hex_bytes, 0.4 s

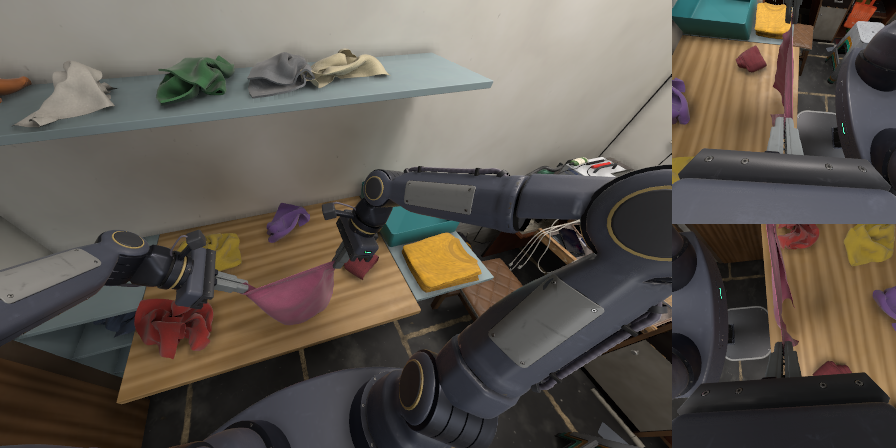R 4 491 332, -41 90 -12, -27 0 96, 2. L -211 493 270, 63 75 18, 28 0 -96, 2. Base. Camera 1572, 0 73 68, 100 0 0

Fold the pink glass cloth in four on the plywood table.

8417FF81B800800800FFF836803833800800800FFF800800800
